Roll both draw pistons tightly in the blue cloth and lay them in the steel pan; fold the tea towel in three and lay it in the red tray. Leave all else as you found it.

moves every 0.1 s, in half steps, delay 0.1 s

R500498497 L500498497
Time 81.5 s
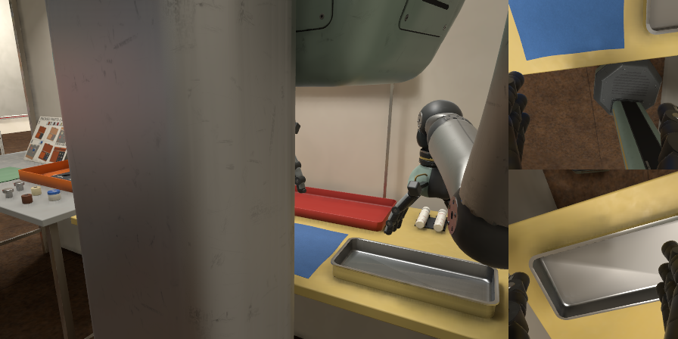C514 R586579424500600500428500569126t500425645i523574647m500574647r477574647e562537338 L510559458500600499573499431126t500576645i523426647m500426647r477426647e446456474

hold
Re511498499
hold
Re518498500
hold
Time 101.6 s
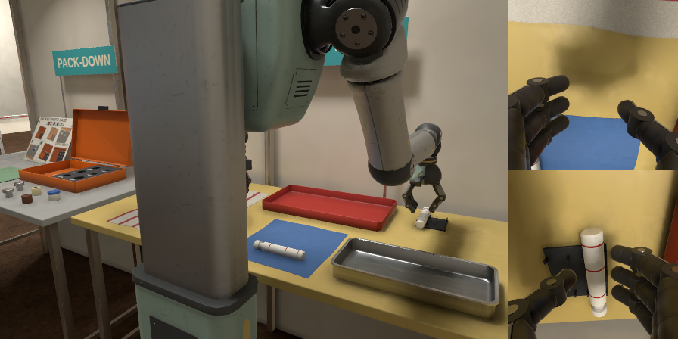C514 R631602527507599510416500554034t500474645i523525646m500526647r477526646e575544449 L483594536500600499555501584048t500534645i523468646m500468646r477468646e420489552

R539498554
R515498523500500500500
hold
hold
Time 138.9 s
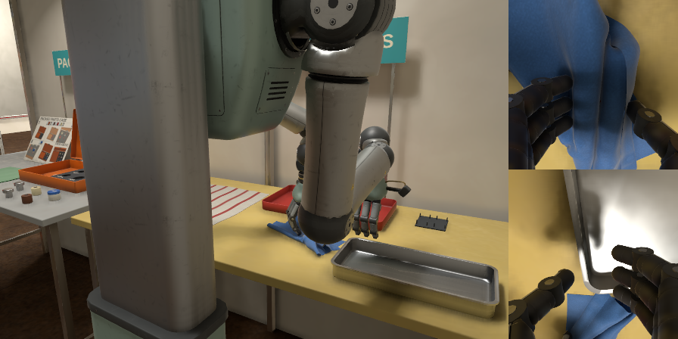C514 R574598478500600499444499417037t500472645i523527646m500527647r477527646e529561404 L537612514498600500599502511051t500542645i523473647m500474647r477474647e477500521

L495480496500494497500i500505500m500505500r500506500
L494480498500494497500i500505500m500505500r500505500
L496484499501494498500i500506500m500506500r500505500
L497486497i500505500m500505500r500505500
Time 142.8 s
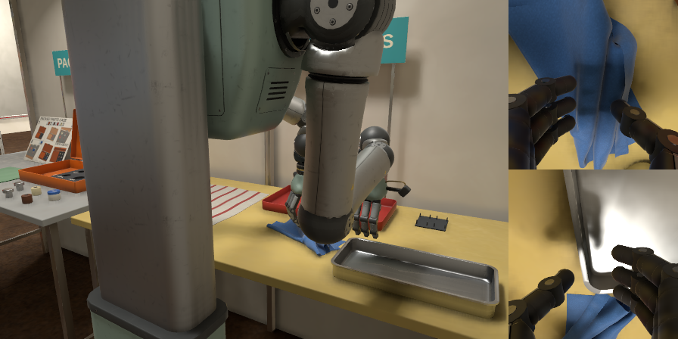C514 R574598478500600499444499417037t500472645i523527646m500527647r477527646e529561404 L536605514500600500599500516037t500528645i523473647m500473647r477473647e473497524

L498490499
L498492499
hold
L498496499
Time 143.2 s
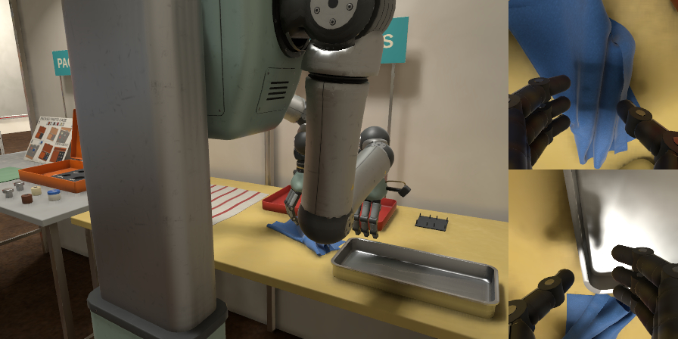C514 R574598478500600499444499417037t500472645i523527646m500527647r477527646e529561404 L536604514500600500599500516046t500533645i523469647m500469647r477469647e473496524

hold
hold
R496498499500502500500
R487500502500510500500t500503500i500497500m500496500r500497500 L492498506500492500500
R476502506501520498500t500504500i500496500m500495500r500495500 L486498517500480500500
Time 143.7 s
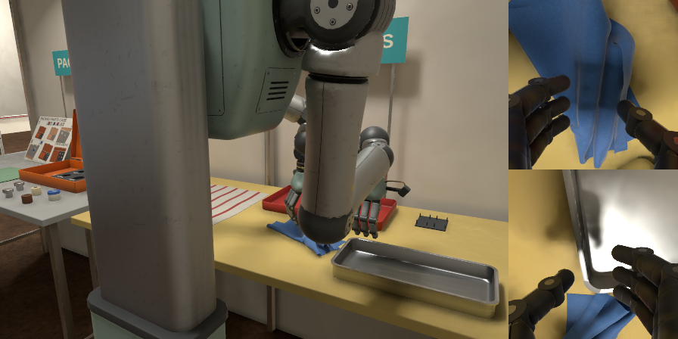C514 R573598478500600499442499418037t500472645i523527646m500526647r477527646e529561404 L536604514500600500599500517046t500533645i523469647m500469647r477469647e473496524

R461506509501530498500t500504500i500496500m500495500 L478496529500470500500
R450508513502540501500t500501500i500499500m500499500r500499500 L473496538500462500500
R445508516502544501500t500506498i500497499m500497499r500498499 L469496542500458500500
R447508516500544500500t500502500i500498500m500499500r500498500 L472496539501458498500
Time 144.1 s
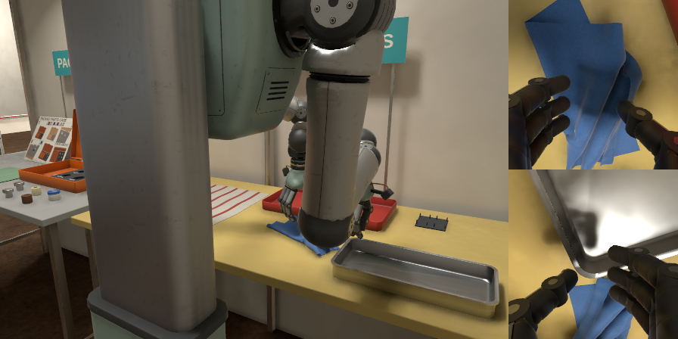C514 R563600482500600500421500438028t500476644i523523646m500522646r477523646e529561401 L530603523500600500590501544046t500533645i523469647m500469647r477469647e466496528

R446508514500544500500t500504500m500498500r500498500 L472494539501458498500
R446508514502544501500t500508498i500496499m500495499r500495499 L471494541500458500500
R446508514502544501500t500499500i500501500m500499500r500501500 L472494542500456500500
R449508514500544500500t500498501i500500501m500502500r500501500 L472496539500458500500
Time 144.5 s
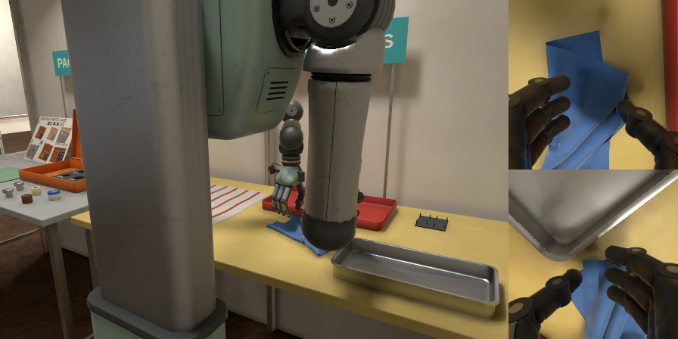C514 R553602485500600500407500464020t500481643i523520646m500518646r477520646e530561399 L525603531500600500574500567046t500533645i523469647m500469647r477469647e461497530

R458506512500534500500i500501501 L477496530500468500500
R469504508502524501500t500498501r500500501 L483498523500476500500
R485500503502514501500 L494498510500488500500
hold
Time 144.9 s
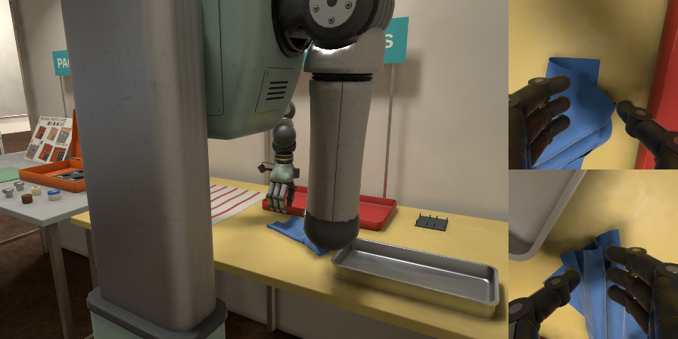C514 R545603487500600500401500487025t500478645i523521647m500521646r477521647e531562399 L521602537500600500557500582046t500533645i523469647m500469647r477469647e456498531

R500498497 L500496497
hold
R500500497 L501498498t500498500i500502500m500502500r500502500
R500502497 L510502498500514500500t500495500i500505500m500505500r500505500
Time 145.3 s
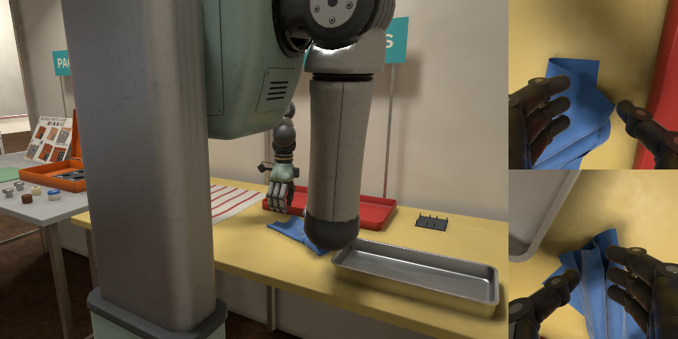C514 R545603487500600500401500487026t500478645i523521647m500521646r477521647e531562399 L521602537500600500557500582045t500533645i523469647m500469647r477469647e456498531

R500506497 L521506497500530500500t500495500i500505500m500505500
R501510498 L531508497502540501500t500498500i500501500m500501500r500501500
R501512498 L534512497502544501500t500494498i500503499m500503499r500503499
R501516498 L523516498501532498500t500499500i500501500m500501500r500501500
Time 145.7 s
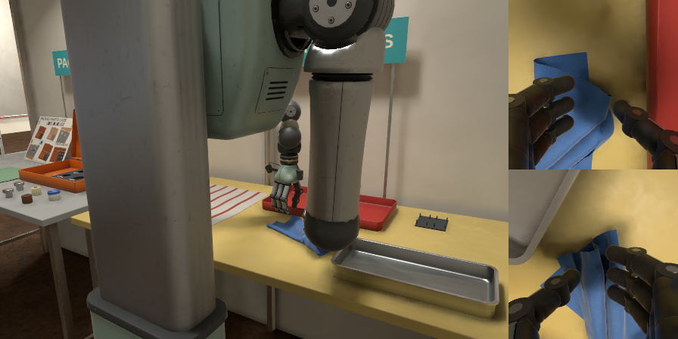C514 R545605487500600500401500487026t500478645i523521647m500521646r477521647e531562399 L527604537499600500577500564037t500528645i523473647m500473647r477473646e464497528

R500522497 L510524498501516498500t500495499i500503500m500503500r500503500
R497526497 L501528498t500492498i500505499m500505499r500504499
R498526499 L498530499500502500500t500499500i500501500m500501500r500500501
R500524497 L498526499t500503501i500499500m500499500
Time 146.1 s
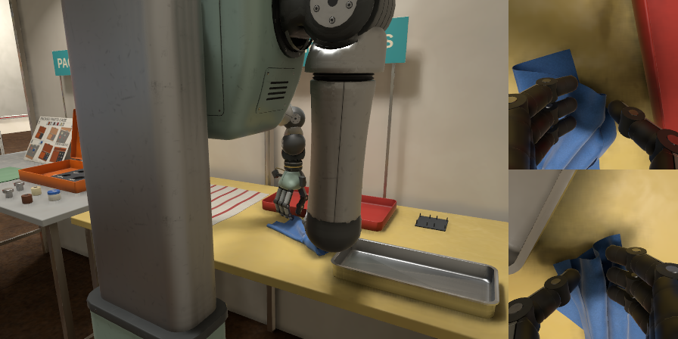C514 R545610487500600500401500487026t500478645i523521647m500521646r477521647e531562398 L528610537500600500581500558028t500523644i523477646m500477646r477477646e466500527

R501520498 L500522497r500499501
R498512499 L500512497
hold
hold
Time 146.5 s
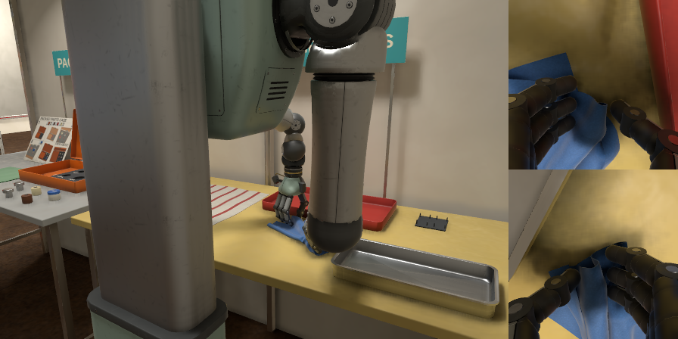C514 R545614487500600500401500487026t500478645i523521647m500521646r477521647e532562398 L528614537500600500582500558033t500526645i523475646m500476646r477475647e467502525

hold
Lt500494501i500503501m500503501
Lt500489498m500508498
Lt500489498i500504501
Lt500489497i500505500m500508498
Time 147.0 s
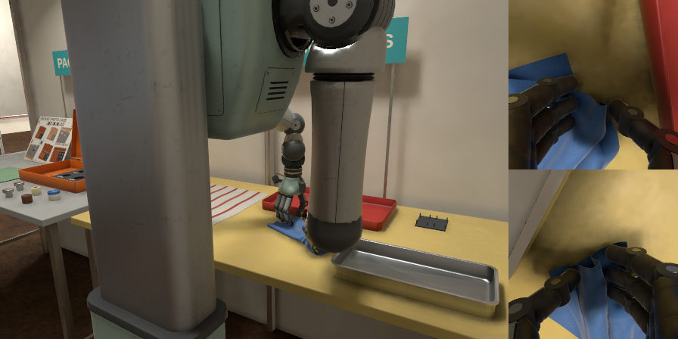C514 R545614487500600500401500487026t500478645i523521647m500521646r477521647e532562398 L528614537500600500582500558022t500520645i523478647m500480646r477475647e467502525

Lt500490497i500505499m500508497
Lt500490497i500506499m500507497
Lt500491497m500507497
Lt500491498m500507497
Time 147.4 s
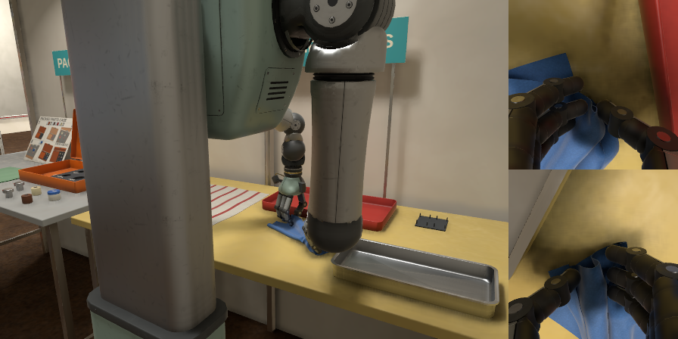C514 R545614487500600500401500487026t500478645i523521647m500521646r477521647e532562398 L528614537500600500582500558002t500509641i523484647m500489642r477475647e467502525

Lt500492498m500507497
Lt500491497
Lt500491496
Lt500491496m500507497
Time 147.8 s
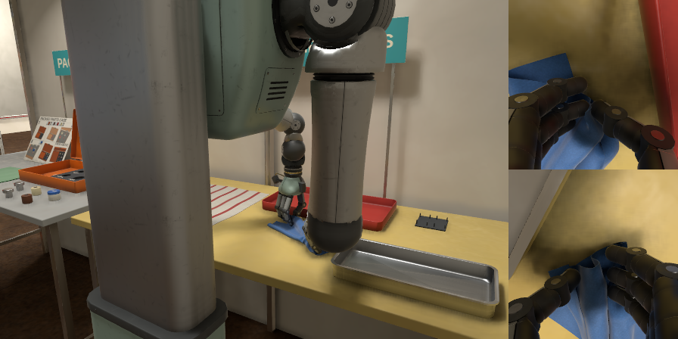C514 R545614487500600500401500487026t500478645i523521647m500521646r477521647e532562398 L528614537500600500582500558000t500506642i523485646m500489642r477475647e467502525

Rt500506500i500496500m500497501
Rt500511498m500492498
Rt500511497i500496500 Lm500507497
Rt500511497i500496500m500492498
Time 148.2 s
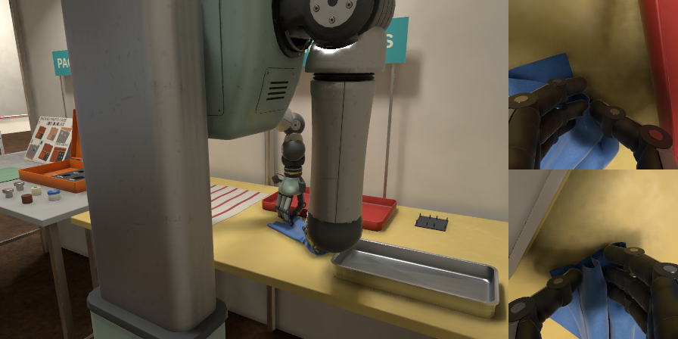C514 R545614487500600500401500487015t500484644i523518647m500517646r477521647e532562398 L528614537500600500582500558000t500505642i523485646m500488643r477475647e467502525

Rt500510497m500493497
Rt500510497m500493497
Rt500509497m500493497
Rt500509496m500493497
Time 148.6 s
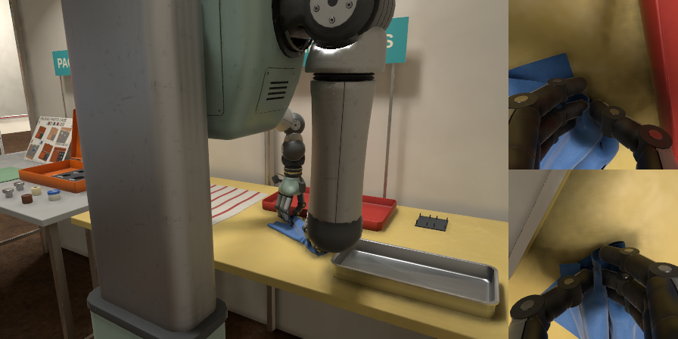C514 R545614487500600500401500487000t500493642i523515647m500511643r477521647e532562398 L528614537500600500582500558000t500505641i523485646m500487642r477475647e467502525

Rt500510496
hold
Rt500509496m500493497
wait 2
R501498498m500493497
R501496498 L500496497
hold
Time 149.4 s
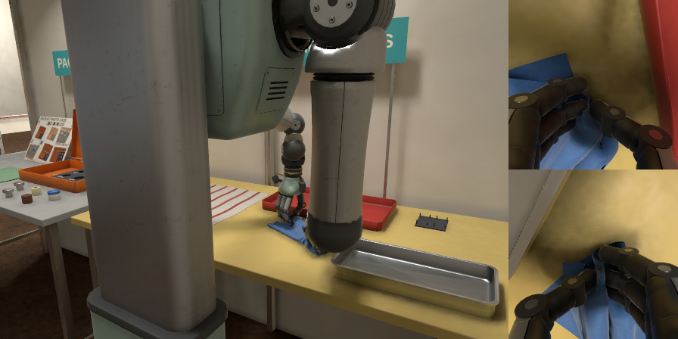C514 R545614487500600500401500487000t500496642i523515647m500513644r477521647e532562398 L528614537500600500582500558000t500505641i523485646m500487642r477475647e467502525

R498496499 L498494499
R498496499
R498494499
L500496497
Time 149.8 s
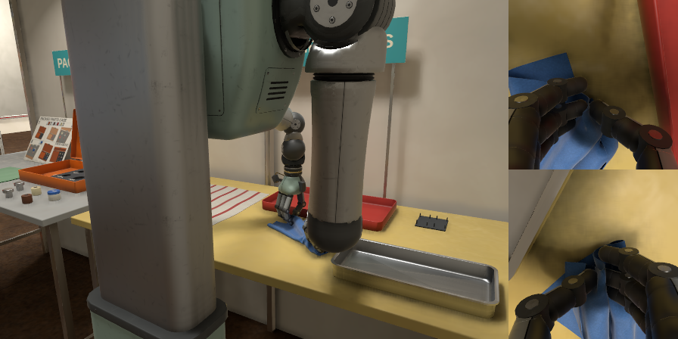C514 R545613487500600500401500487000t500496642i523515647m500513644r477521647e532562398 L528613537500600500582500558000t500505641i523485646m500487642r477475647e467502526

hold
R500498497
hold
L498496499
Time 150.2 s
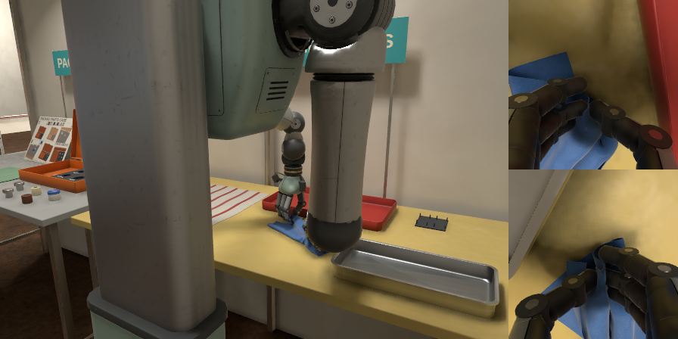C514 R545613487500600500401500487000t500496642i523515647m500513644r477521647e532562398 L529613537500600500582500558000t500505641i523485646m500487642r477475647e467502526

R498498499
hold
hold
hold
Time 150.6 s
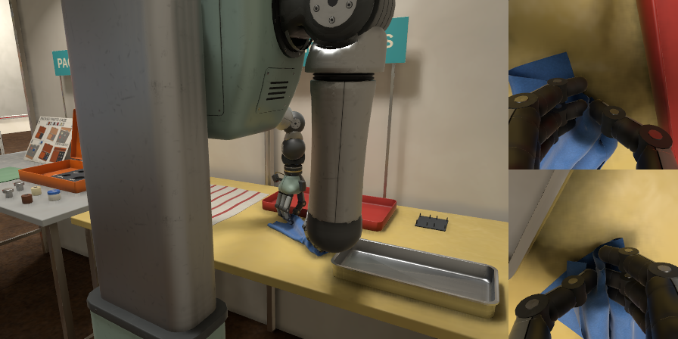C514 R545613487500600500401500487000t500496642i523515647m500513644r477521647e532562398 L528612537500600500582500558000t500505641i523485646m500487642r477475647e467502526

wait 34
R500492497 L497492497
R500484494 L495482496
R498476493 L493472496
R496472492e506500500 L488466495e490476512
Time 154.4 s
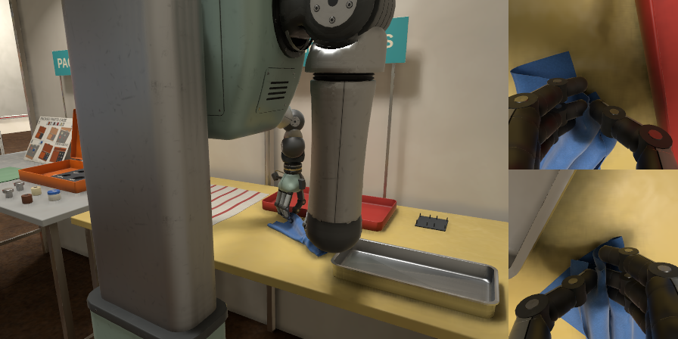C514 R545610487500600500401500487000t500496642i523515647m500513644r477521647e531562397 L528609537500600500582500558000t500505641i523485646m500487642r477475647e465500527

R495470490500498500500e504500498 L485464496500498500500
R495472488500494500500 L485464490
R493474486500490500500 L480466486500498500500
R491476482498486499500 L474468481500496500500
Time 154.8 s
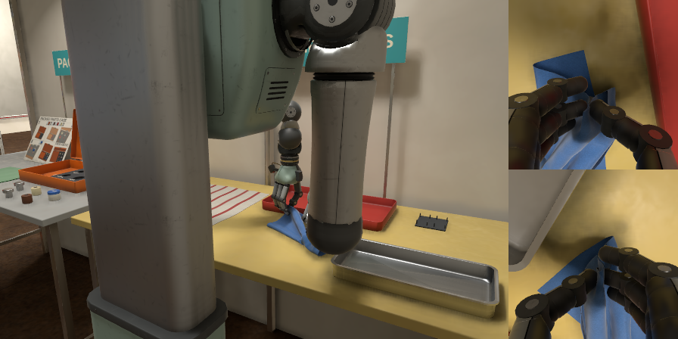C514 R544604485500600500402500483000t500496641i523515647m500513644r477521647e531562396 L525602535500600501581500559000t500505641i523485646m500487642r477475647e460495530

R490478481498484499500 L471470478500496500500
R490480481500484500500 L471472478500496500500
R488486480500482500500 L470478477499494502500
R485492477500480500500 L468486476499494502500
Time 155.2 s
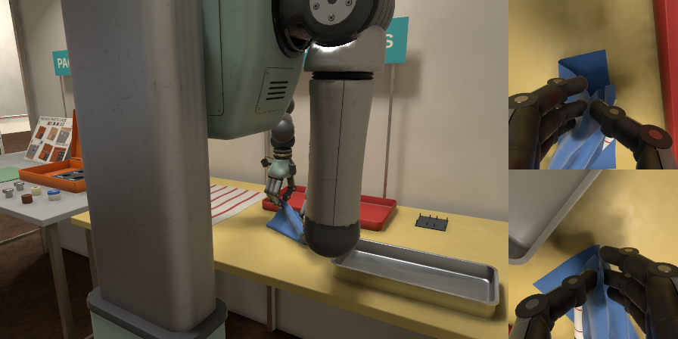C514 R542600481500600500404500471000t500496641i523515647m500514644r477521647e529562393 L518597531500600500579500562000t500505641i523485646m500487642r477475647e453492533

R485494474500478500500 L464492475500492500500
R487494476500480500500 L464494475500492500500
R488496480500482500500 L470494477
R490498487500486500500 L480494483500496500500
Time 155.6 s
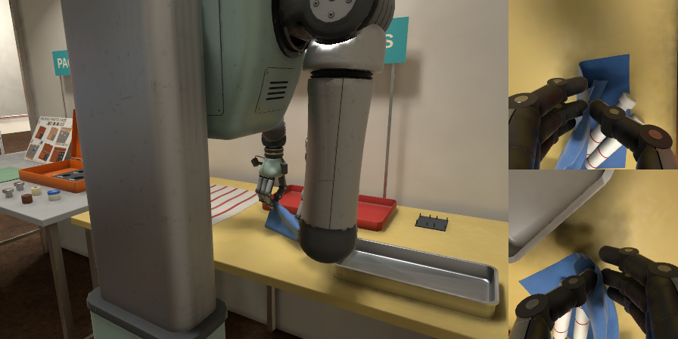C514 R539599476500600500410500456000t500496641i523515647m500514644r477521647e527562389 L511595526500600500576500565000t500505641i523485646m500487642r477475647e446492535

R496500492 L489498491
hold
hold
R500498497
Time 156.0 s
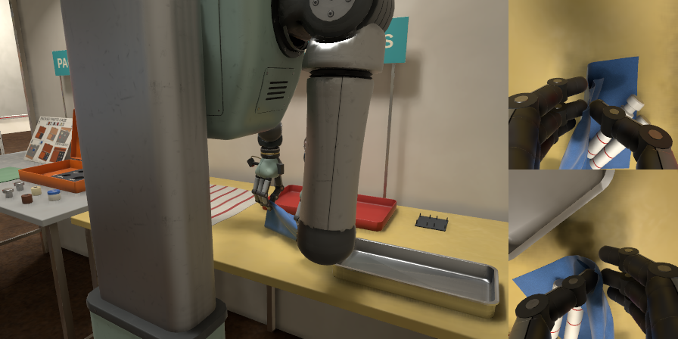C514 R538599475500600500411500454000t500496641i523515647m500514644r477521647e526562388 L510595525500600500575500566000t500505641i523485646m500487642r477475647e445492535

hold
hold
hold
L503498497
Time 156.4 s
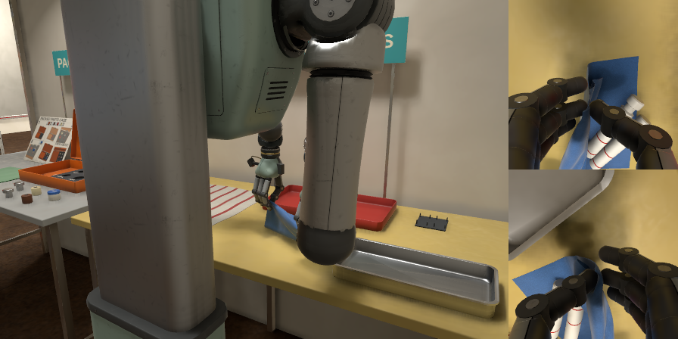C514 R538599475500600500411500454000t500496641i523515647m500514644r477521647e526562388 L510595525500600500575500566000t500505641i523485646m500487642r477475647e445492535

hold
L500498497
hold
hold
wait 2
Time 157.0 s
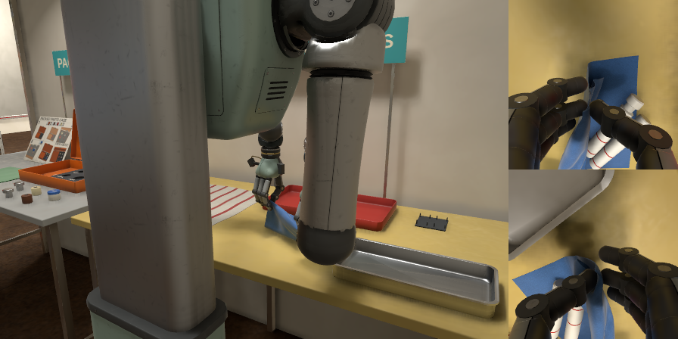C514 R538599475500600500411500454000t500496641i523515647m500514644r477521647e526562388 L510595525500600500575500566000t500505641i523485646m500487642r477475647e445492535

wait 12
R495502490500496500500 L492502488
R489508483500492500500 L481508479
R481512473500488500500 L470516467
R477516468500484500500 L464520459
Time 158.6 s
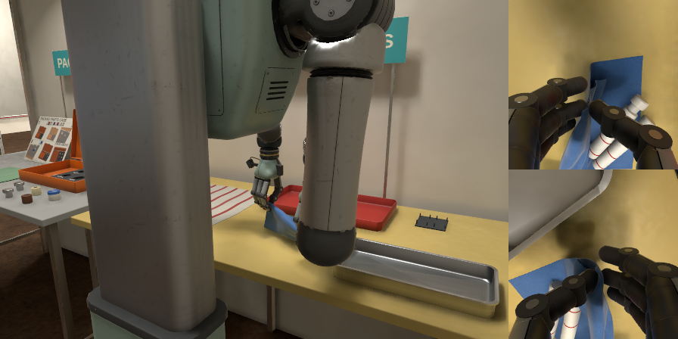C514 R537601473500600500413500451000t500496641i523515647m500514644r477521647e526562385 L507597522500600500575500566000t500505641i523485646m500487642r477475647e442494535

R477518465500484500500 L459522455
R480518468500484500500 L461524456
R482518472500486500500 L464524459
R484518473500488500500 L468526460
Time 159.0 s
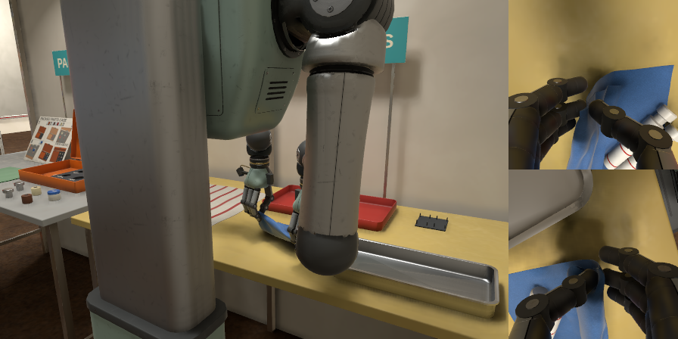C514 R532605466500600500420500440000t500496641i523515647m500514644r477521647e525562377 L499602513500600500575500566000t500505641i523485646m500487642r477475647e437498534

R485518477502490501500 L471526463
R485520477502490501500 L470526464e490514497
R487520478500492500500 L475526468
R490520481 L481526473
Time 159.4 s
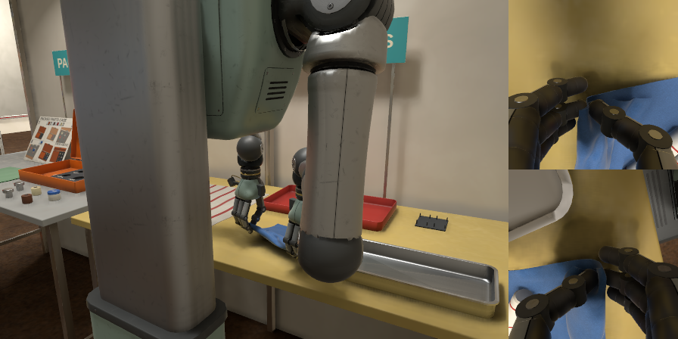C514 R529609462500600501424500434000t500496641i523515647m500514644r477521647e525561372 L493608506500600500575500566000t500505641i523485646m500487642r477475647e434502533

R493516486 L486522480
R495510490 L492514488
R497506495 L495508493
hold
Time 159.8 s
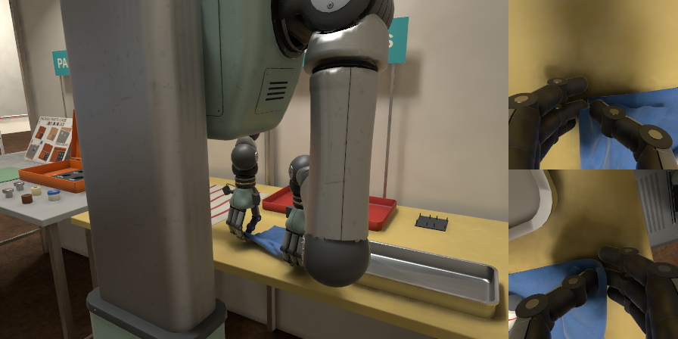C514 R527612460500600500425500434000t500497641i523515647m500514644r477521647e526561370 L490612502500600500575500566000t500505641i523485646m500487642r477475647e434504533

hold
hold
hold
R498498496t500491503m500502503r500494500 L497496497t500508502i500498500m500496504r500509499
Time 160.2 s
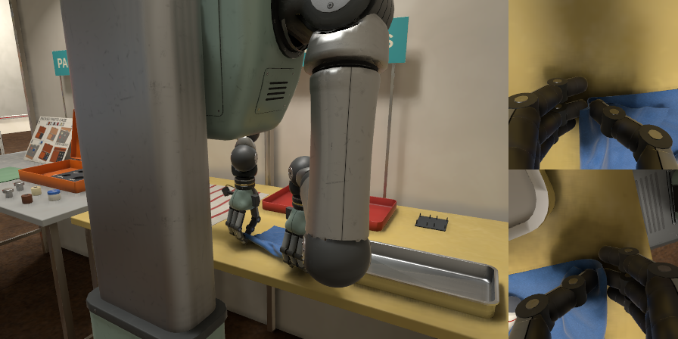C514 R527612460500600500425500434000t500497641i523515647m500514644r477521647e526561370 L490612502500600500575500566000t500505641i523485646m500487642r477475647e434504532

R497498495t500479504i500504500m500506504r500498500 L495496496t500521504i500495500m500491505r500505500
R495496493t500473504i500507500m500511504r500502500 L495498493t500528504i500492500m500486505r500500499
R495496493t500480502i500510500m500511501r500508500 L495498493t500521502i500490500m500488501r500493500
R494498492t500488500i500510500m500509499r500509500 L494496492t500511500i500491500r500492500
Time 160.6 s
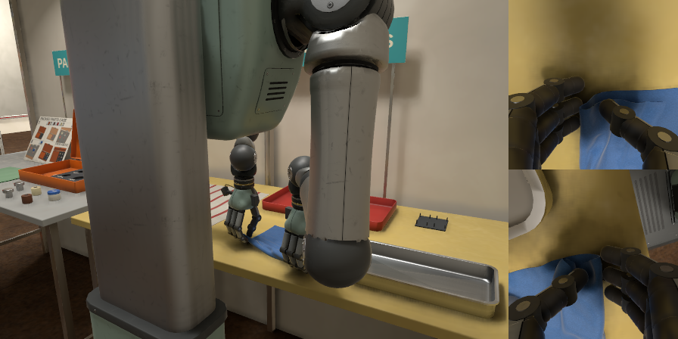C514 R527612459500600500425500434026t500478645i523519647m500521648r477520647e526561369 L489612502500600500575500566029t500524645i523480646m500477648r477479646e433504532

R492498494t500495500 L494496492t500503500
R492496494i500504500 L492496494
R495494493 L494494495
R495488493 L494488495
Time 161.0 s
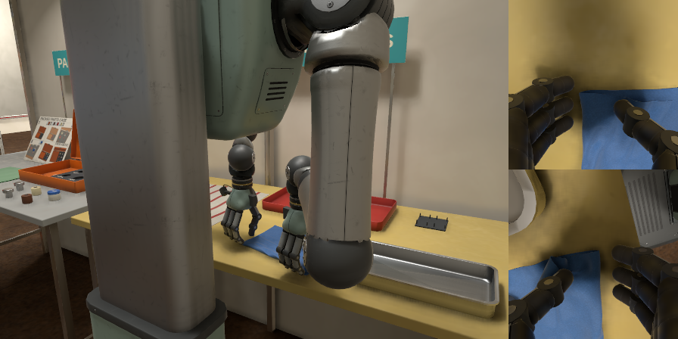C514 R525612458500600500425500434039t500470645i523527647m500527646r477527647e527560368 L488611501500600500575500566040t500530645i523473646m500472647r477472647e432504533

R495480496 L497480495
R498468499 L500466497
R503460503 L505458504
R515466513 L517466517
